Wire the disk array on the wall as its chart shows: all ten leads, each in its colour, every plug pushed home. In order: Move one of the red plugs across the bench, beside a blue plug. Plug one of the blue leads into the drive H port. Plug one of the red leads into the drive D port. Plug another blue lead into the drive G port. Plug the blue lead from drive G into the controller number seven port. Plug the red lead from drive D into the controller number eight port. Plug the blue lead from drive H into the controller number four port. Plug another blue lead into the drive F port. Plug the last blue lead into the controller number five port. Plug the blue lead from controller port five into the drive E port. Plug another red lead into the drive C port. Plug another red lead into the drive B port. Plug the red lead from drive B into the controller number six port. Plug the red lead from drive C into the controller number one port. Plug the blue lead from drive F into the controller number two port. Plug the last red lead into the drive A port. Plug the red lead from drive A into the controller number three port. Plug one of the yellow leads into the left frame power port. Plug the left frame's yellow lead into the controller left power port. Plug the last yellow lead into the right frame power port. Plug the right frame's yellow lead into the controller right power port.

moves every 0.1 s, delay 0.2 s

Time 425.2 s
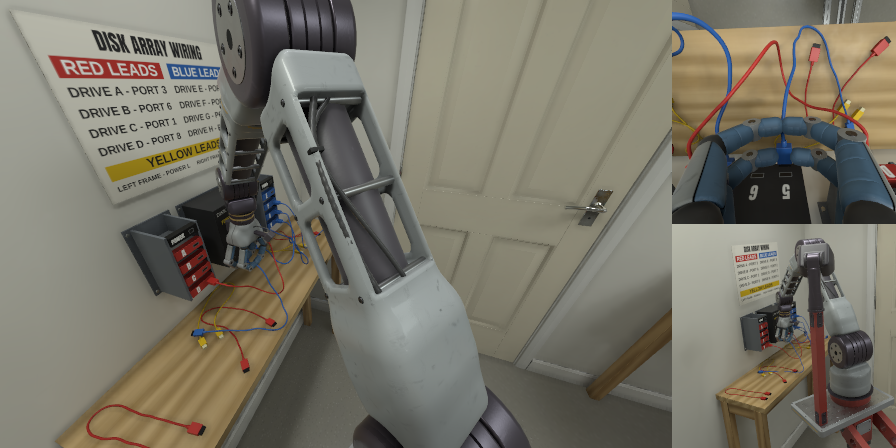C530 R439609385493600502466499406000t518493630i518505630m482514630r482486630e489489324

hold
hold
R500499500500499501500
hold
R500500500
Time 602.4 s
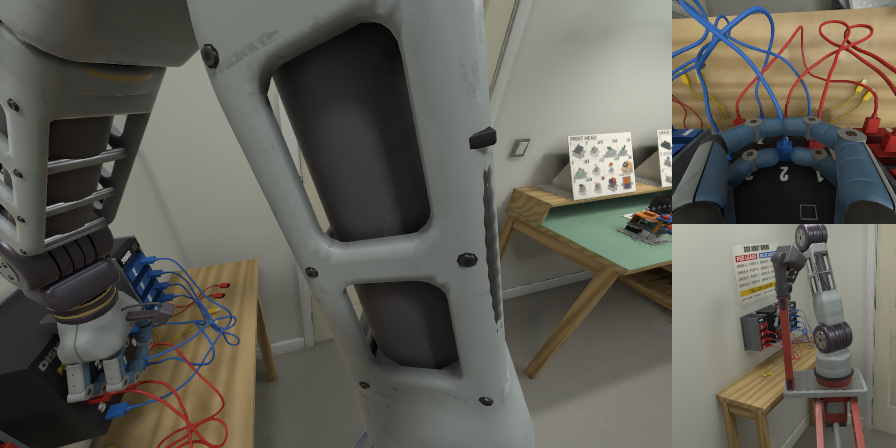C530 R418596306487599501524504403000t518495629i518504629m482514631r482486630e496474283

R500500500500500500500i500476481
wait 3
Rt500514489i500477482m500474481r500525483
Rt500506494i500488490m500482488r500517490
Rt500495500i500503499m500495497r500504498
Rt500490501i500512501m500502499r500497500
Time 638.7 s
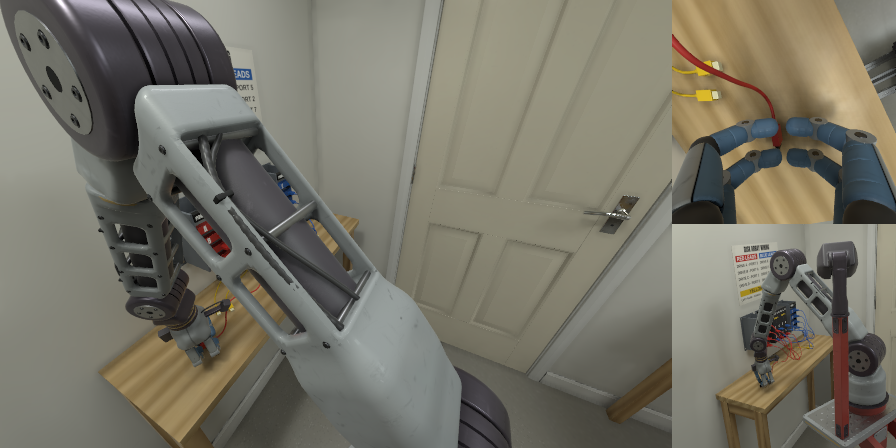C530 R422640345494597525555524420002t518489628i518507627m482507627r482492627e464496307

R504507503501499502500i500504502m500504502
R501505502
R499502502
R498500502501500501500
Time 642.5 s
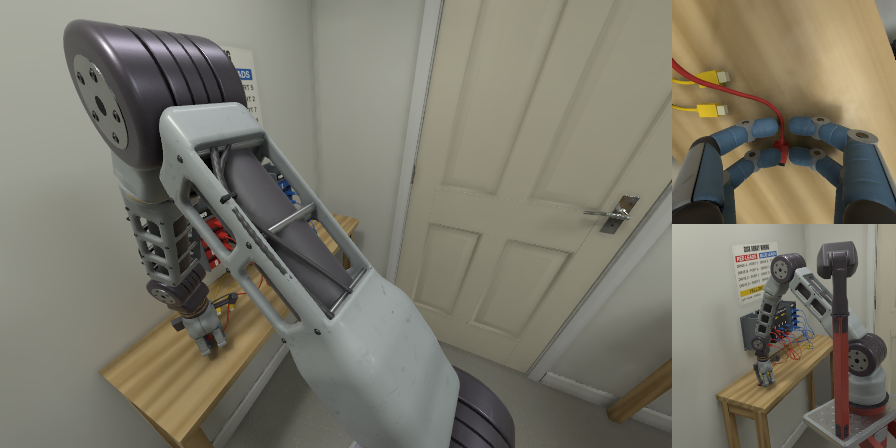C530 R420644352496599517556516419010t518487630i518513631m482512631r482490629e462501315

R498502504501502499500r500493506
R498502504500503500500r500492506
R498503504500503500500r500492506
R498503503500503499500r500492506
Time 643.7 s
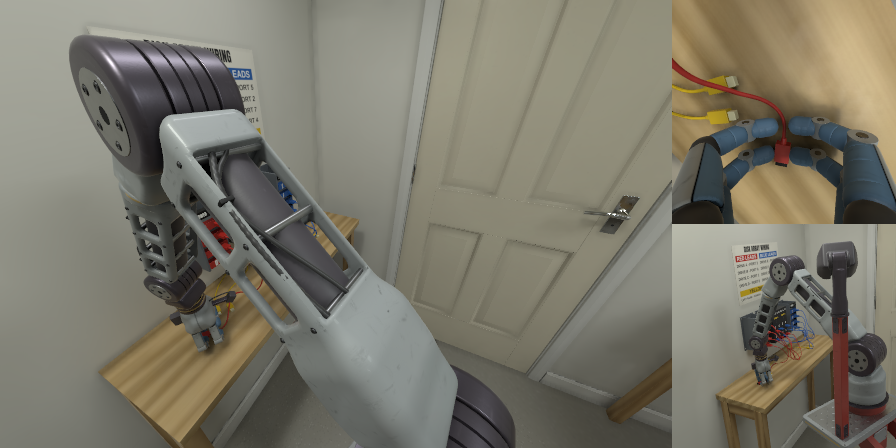C530 R417645355498598517549516414010t518487630i518513631m482513630r482480635e461503316

Rr500506497
Rr500506497
Rr500506497
Rr500506497
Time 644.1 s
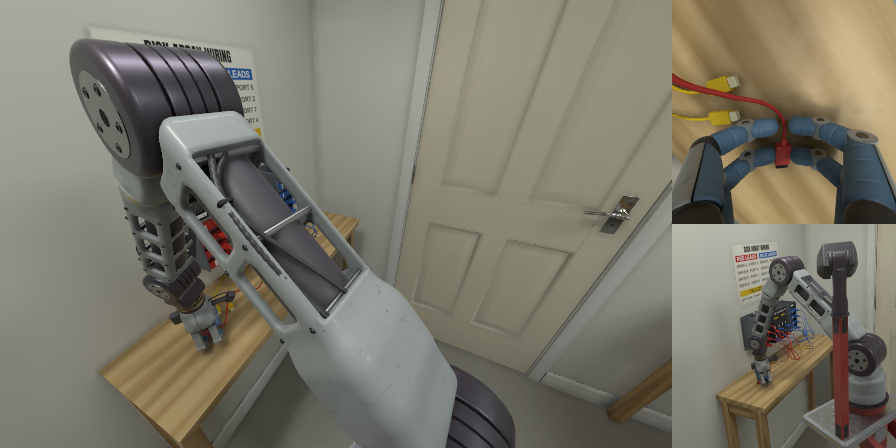C530 R417645355498599517548516414010t518487630i518513631m482514631r482484632e461503316

R500501500498499500500t500498501i500502500m500500499r500504498
R501502500494499501500r500504498
R501503501490499502500
R500503501489499503500
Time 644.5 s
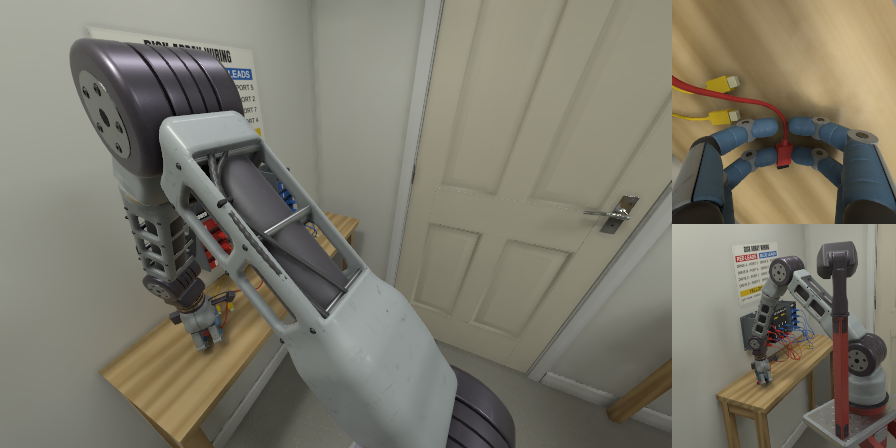C530 R417645355498599515549514414011t518486631i518514631m482515631r482485631e461503317

R500503501489499503500m500498499
R500503500491500503500
R500503501493500503500m500497499
hold
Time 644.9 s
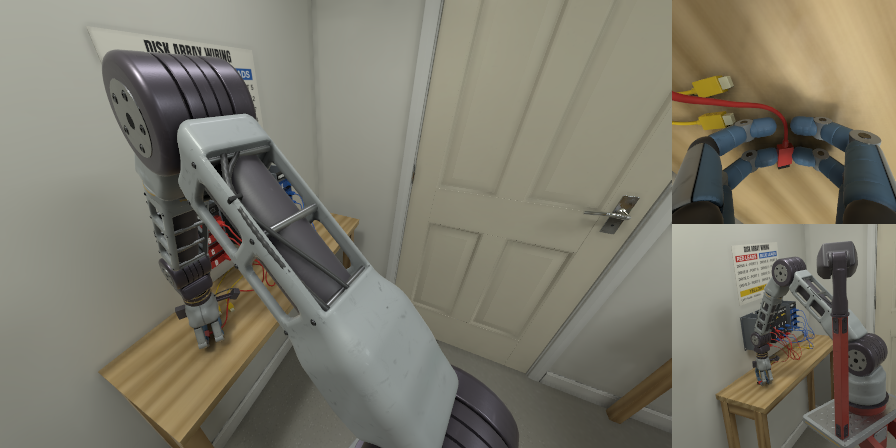C530 R417646355494600500549503413013t518485631i518514631m482516630r482486630e463505323

hold
Rt501499501r500502499
Rm500496499
hold
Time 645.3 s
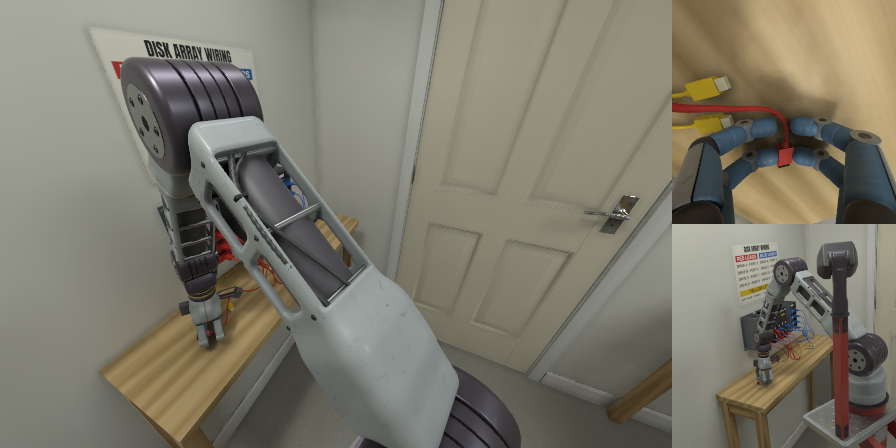C530 R417646355492600496549500413012t518486630i518514630m482516631r482486630e464505324

Rm500496499
Rm500496499
Ri500501502
Rt500499502m500496499
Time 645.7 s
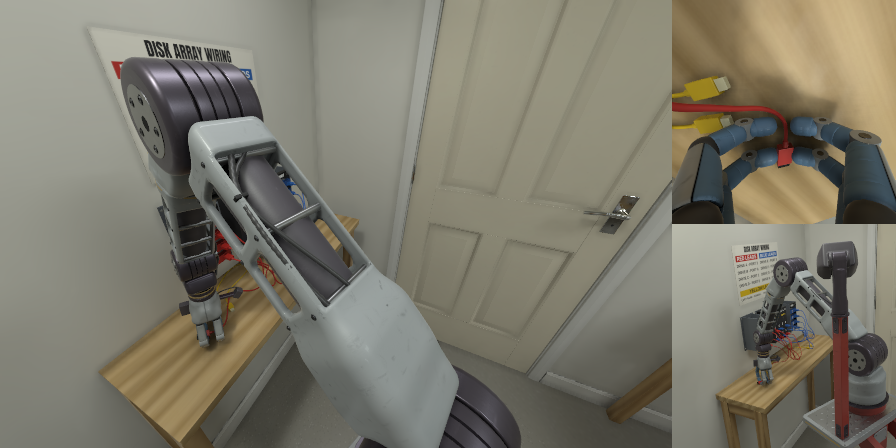C530 R417646355492600496549500413012t519486630i518514630m482515631r482485630e464505324

R501501500499500501500
Rm500496499
hold
Rt499498501
Rm500496498r500503499
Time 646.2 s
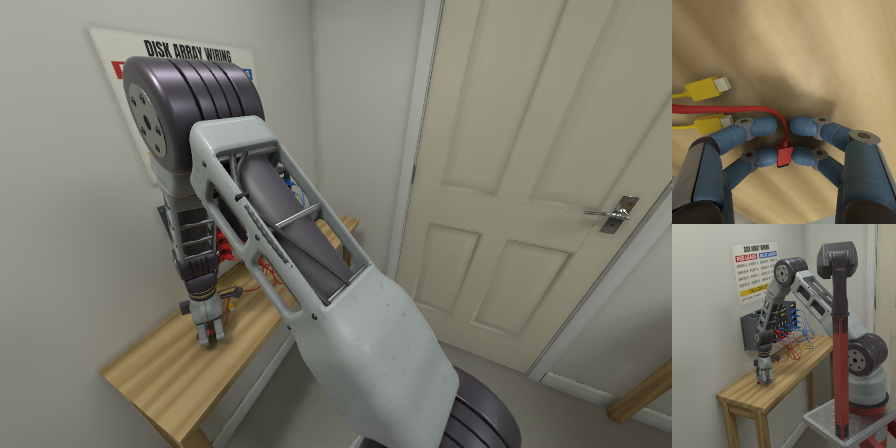C530 R417645355491599495549500413012t519486631i518514630m482515631r482485630e464505324

Ri500502501
Ri500502502
Rm500496498
Rt500503501i500497501m500498500r500501500
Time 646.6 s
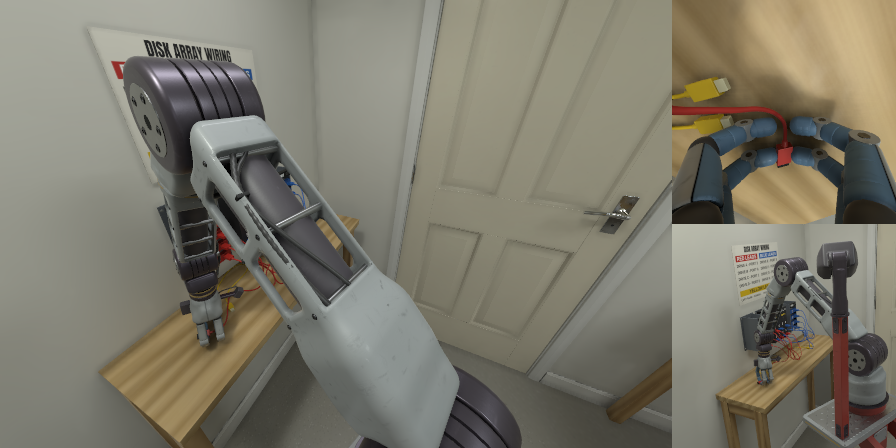C530 R417645355491599495549500413012t518486630i518514630m482515631r482485631e464505324

Rt500504501i500495501m500499500
Rt500504500i500495500
Rt500504500i500495500r500501499
Ri500495500
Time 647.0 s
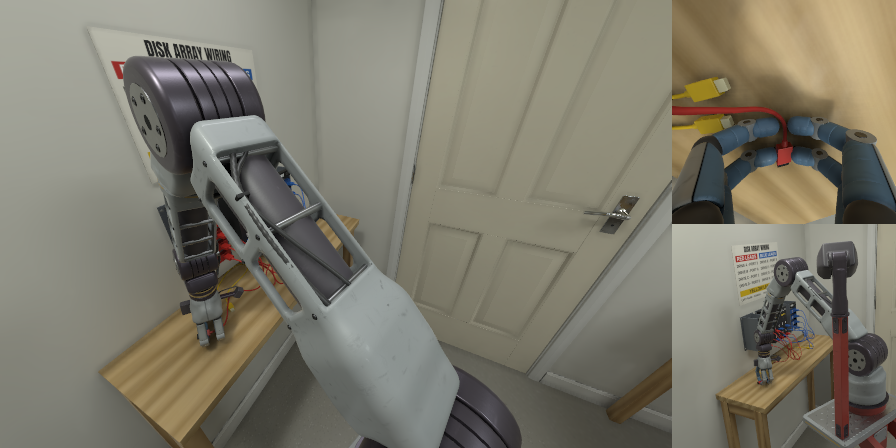C530 R417645355491599495549500413005t518489630i518510631m482515631r482485631e464505324

Rt500503500i500495500
Rt500503500i500495500r500501500
Ri500495500
Rt500499499i500498499m500498499r500501499
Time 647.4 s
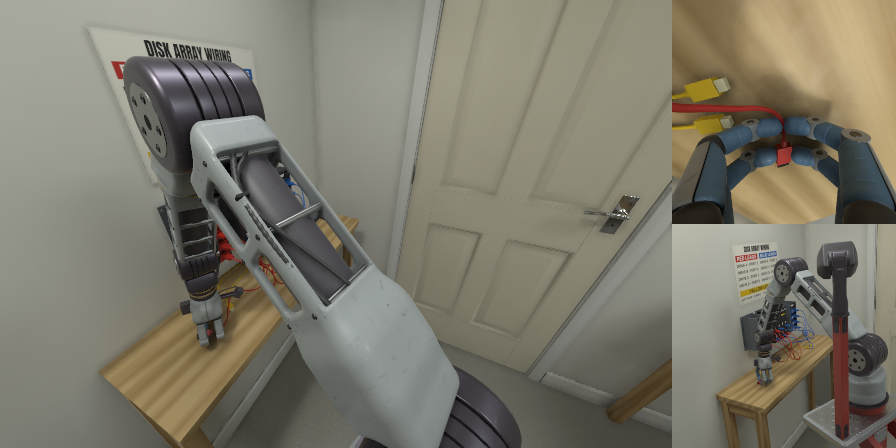C530 R417645355491599495549500413000t518492631i518508631m482515631r482484631e464505324

Rt500502498i500494497m500493497r500507497
hold
Ri500494497
R500500500
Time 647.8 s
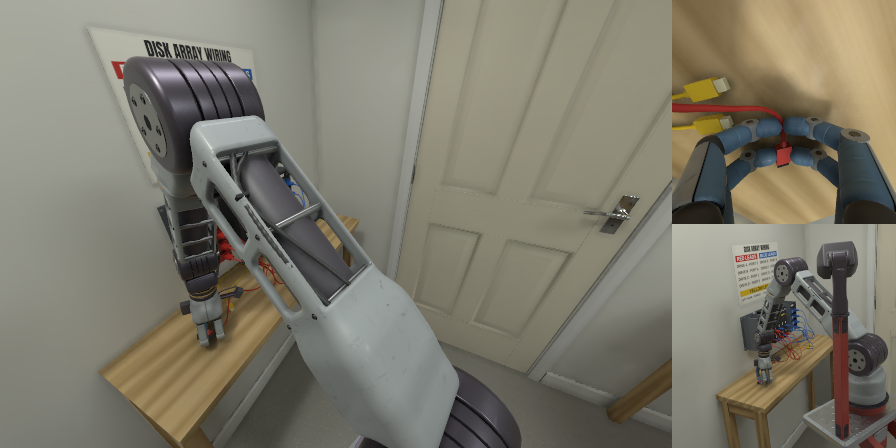C530 R417645355491599495549500413000t518491630i518507630m482513630r482485631e464505324

R500496500
R500490500
R500484500
R500484500t500504498i500494497m500494497r500506497
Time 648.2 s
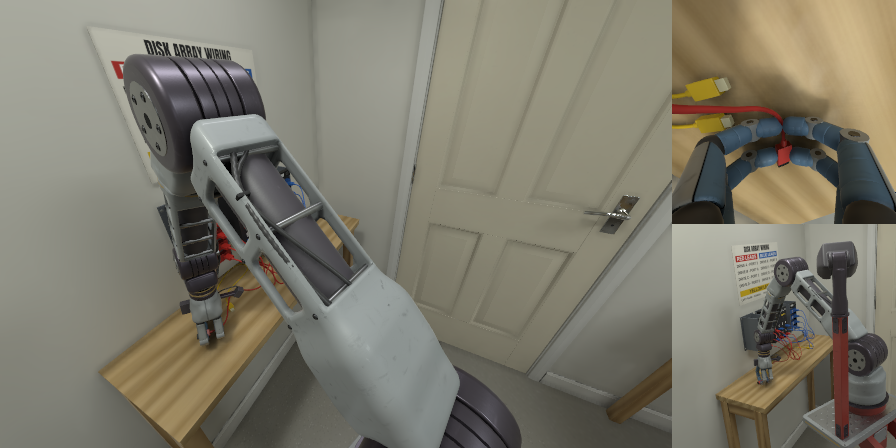C530 R417643355491599495549500413000t518491630i518507630m482513631r482486630e465504323

R500487500i500493496m500493496r500507497
R500492500t500505497i500492495m500492495r500508496
R499496500i500491495m500491495
Rt500506496i500490494m500490494r500509495
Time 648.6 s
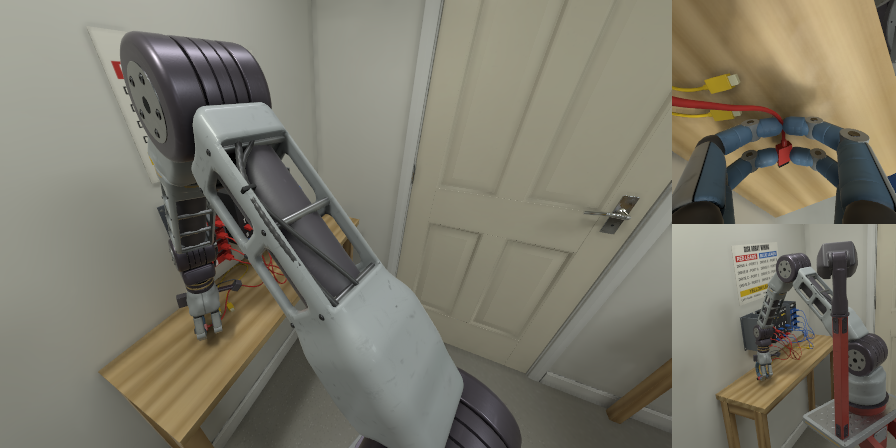C530 R417638355491599495549500413000t518491630i518507630m482513631r482486630e467501321

Rm500489494r500510495
Rt500507496i500489493
Ri500488493m500488493r500511495
Rt500508495i500488492m500487492r500512494
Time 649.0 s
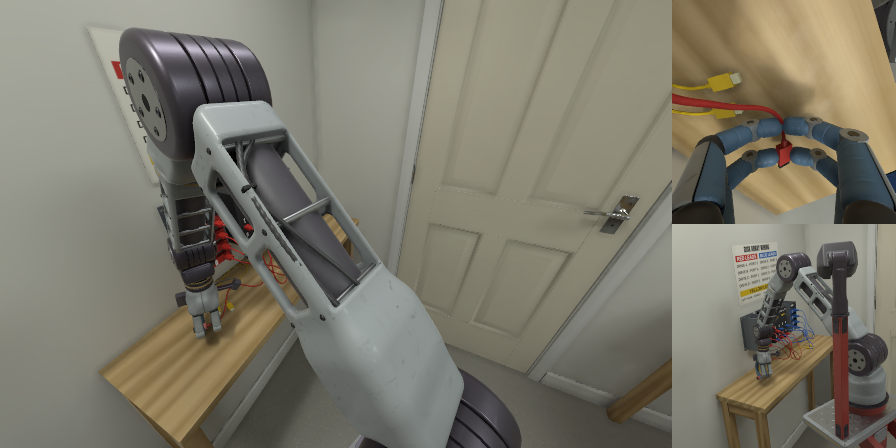C530 R417638355491599495549500413000t518492630i518506630m482513631r482486629e467501321

Ri500487491m500486491r500513494
R503500498t500509495i500486491m500485491
R507501495501499499500t500509494i500485490m500484490r500514493
R512503490t500510494
R518507485502498497500i500484489m500483489r500516492
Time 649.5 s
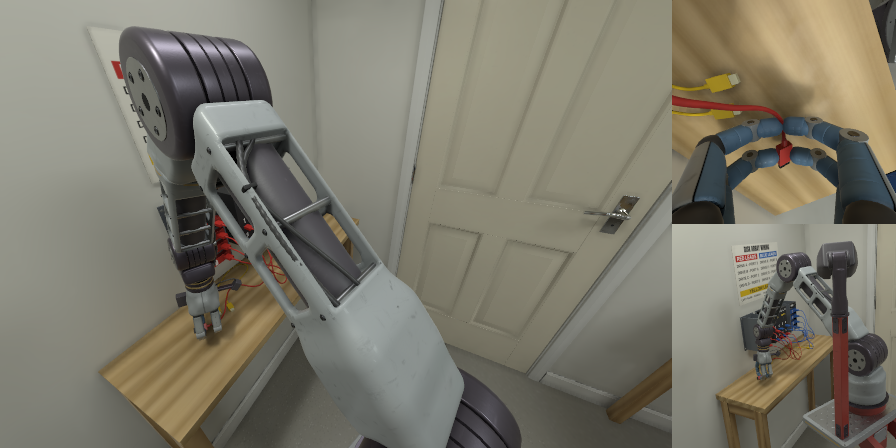C530 R419638354492600495550500413000t518492630i518506630m482513631r482486629e468500321

R521511484502497496500t501510493i500484489m500482488r500517491
R516513487502497497500t501509494i500484490m500481488r500517491
R511512492501498498500t500510493i500483488m500480486r500518490
R505509496t500511493m500479486r500518490
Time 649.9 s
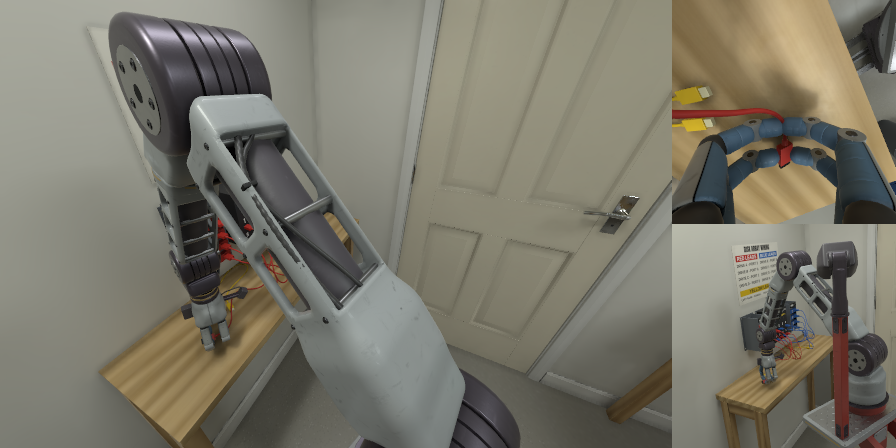C530 R426643348496600498553500415000t519494629i518504629m482514632r482487629e468499319

R501505499t500512492i500482487m500478484r500519489
R500502500i500481487m500477484
Rt500512491i500480485m500476483r500520488
Rt500513491
